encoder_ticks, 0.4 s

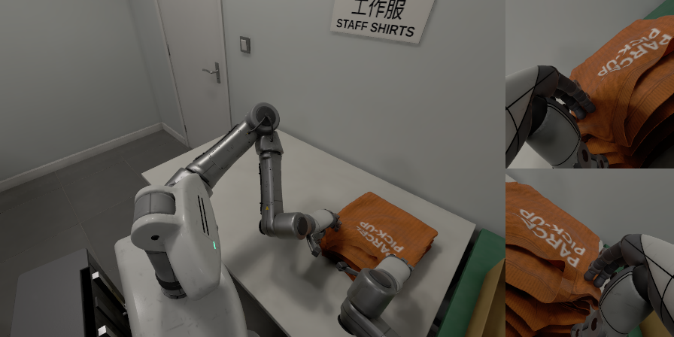R joints 59 61 -74 142 15 -87 93, 568 -149 82, 32 2 -95, 94 6 32, 59, tips 12 13 134, 25 88 135, 7 88 135, -11 89 131. L joints 104 42 -119 142 27 -91 140, 542 58 69, 33 2 -95, -94 -6 -33, 59, tips 13 -13 134, 24 -88 135, 6 -88 135, -11 -89 132. Torso joints 588. Base. Camera 56 -257 792, 40 67 -63, 85 -53 -2
2721,2740,1210,3666,2215,1053,3101,59,12,13,134,25,88,135,7,88,135,-11,89,131,3226,2530,697,3660,2350,1015,3640,59,13,-13,134,24,-88,135,6,-88,135,-11,-89,132,588,0,0,2048

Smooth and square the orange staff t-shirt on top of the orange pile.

2730,2743,1218,3672,2256,1048,3098,59,12,12,134,25,88,135,7,88,135,-11,89,131,3231,2537,708,3663,2376,1032,3631,58,12,-14,134,25,-88,135,6,-88,135,-11,-89,132,588,0,0,2048
